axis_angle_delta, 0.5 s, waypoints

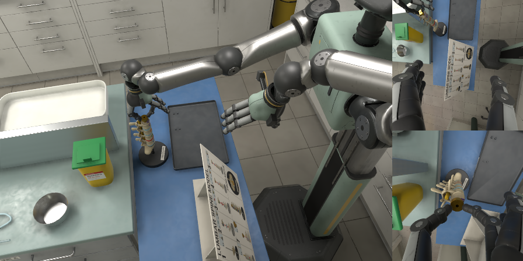R 733 -145 286, -1 0 -100, -95 -32 1, 19, tips 0 -20 144, 23 90 138, 0 17 145, -23 90 138. L 393 147 541, 25 -26 -93, -97 -4 -25, 126, tips 0 76 145, 23 -74 147, 0 -74 147, -23 -74 147. Base. Camera 571 718 1274, -3 -61 -79, -99 10 -4

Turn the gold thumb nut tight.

right position: 0.0 0.1 -0.1; rotation: -0.01 0.00 -1.00 52.0; gripper: 0.1; thumb: 0.0 0.5 -0.1; index: 0.0 0.0 0.1; middle: 0.0 -0.6 -0.2; ring: 0.0 0.0 0.0
left position: 0.0 0.0 0.0; rotation: 0.87 0.48 -0.14 0.1
base: 0.0 0.0 0.0
